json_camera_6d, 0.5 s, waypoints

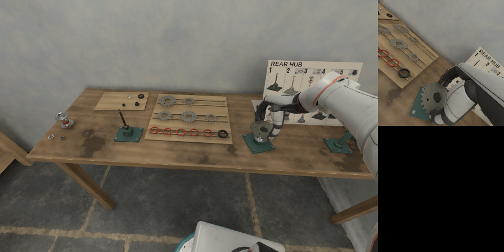R 318 1 680, 0 69 73, -7 -72 69, 88, tips 21 13 177, 34 121 178, 9 124 178, -15 61 80, -31 59 72. Base. Camera 604, 0 -69 -72
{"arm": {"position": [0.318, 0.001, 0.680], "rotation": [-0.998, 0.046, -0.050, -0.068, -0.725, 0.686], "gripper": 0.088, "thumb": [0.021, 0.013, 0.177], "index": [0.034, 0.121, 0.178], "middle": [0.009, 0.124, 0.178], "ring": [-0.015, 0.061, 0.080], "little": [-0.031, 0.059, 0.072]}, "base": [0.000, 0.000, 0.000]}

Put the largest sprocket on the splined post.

{"arm": {"position": [0.318, 0.009, 0.689], "rotation": [-0.998, 0.047, -0.049, -0.068, -0.726, 0.685], "gripper": 0.073, "thumb": [0.022, 0.032, 0.176], "index": [0.033, 0.114, 0.178], "middle": [0.009, 0.114, 0.177], "ring": [-0.015, 0.061, 0.080], "little": [-0.030, 0.059, 0.072]}, "base": [0.000, 0.000, 0.000]}
